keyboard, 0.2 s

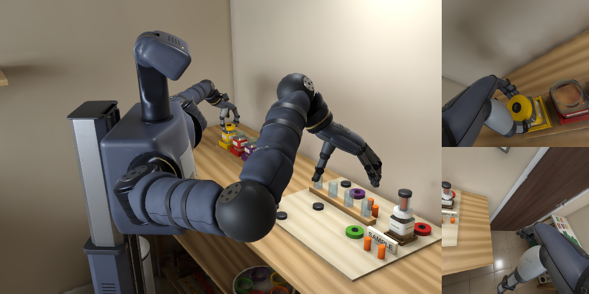R 237 468 916, 0 100 0, 99 0 -12, 96, tips 15 -12 123, 21 106 124, 4 106 125, -13 107 122, -28 104 102. L -3 742 2012, 1 100 0, -75 1 -66, 54, tips 20 -11 125, 23 -81 125, 6 -79 125, -10 -43 56, -22 -42 51. Base. Camera 857, -2 39 92, 100 5 0

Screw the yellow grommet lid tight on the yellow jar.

L> r9 z14 thumb -2 8 0 index 0 -6 0 middle 0 -6 0 ring 0 2 3 little -1 0 2
